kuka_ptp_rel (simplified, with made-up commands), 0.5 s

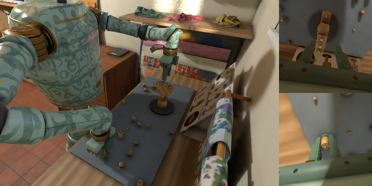R joints 87 69 -126 126 -137 69 -116, 289 -319 35, -1 0 -100, 30 95 0, 18. L joints 78 18 -69 84 120 -130 91, 495 75 216, 0 0 -100, 30 95 0, 50. Torso joints 459. Base. Camera 483 -671 617, -14 81 -58, 98 19 4

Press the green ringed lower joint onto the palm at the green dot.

R: PTP_REL {A1 3.54, A2 1.25, A3 1.08, A4 2.51, A5 1.99, A6 4.09, A7 -2.33}
R: GRIP(1.1)
L: PTP_REL {A1 -7.43, A2 16.09, A3 3.00, A4 15.72, A5 -0.89, A6 1.26, A7 -2.29}
L: GRIP(41.5)
SET_torso({t1 1.3})
